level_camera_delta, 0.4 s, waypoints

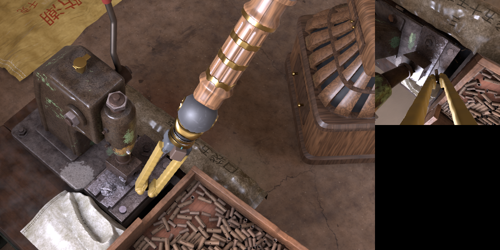R -55 1573 703, -39 90 -21, 92 38 -7, 11. Camera 2217, 3 87 50, 100 -3 0

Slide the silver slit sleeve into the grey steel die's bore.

R498494505491471514496
